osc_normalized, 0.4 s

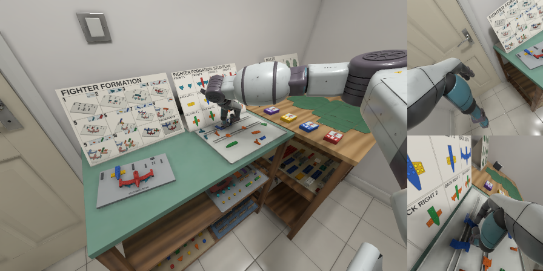R 748 -548 23, 0 -3 -100, 2 -100 3, 1, tips 24 42 133, 27 73 135, 9 54 83. L 541 345 244, 0 0 -100, -100 0 0, 119, tips 22 14 152, 30 -130 154, 6 -130 154. Base. Head -34 36. Camera 250 -49 449, 68 -45 -58, -55 -83 0

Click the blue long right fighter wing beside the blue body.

[-0.008, 0.326, 0.263, 0.002, -0.005, 0.153, 1.00, 0.000, 0.000, 0.000, 0.000, 0.000, 0.000, 0.000, 0.008, -0.006, 0.000, 0.000, 0.000, 0.000, 0.000, 0.000, -1.00, 0.000, 0.000, 0.000, 0.000, 0.000, 0.000, 0.000, 0.000, 0.000, 0.000, 0.000, 0.000, 0.000, 0.000]
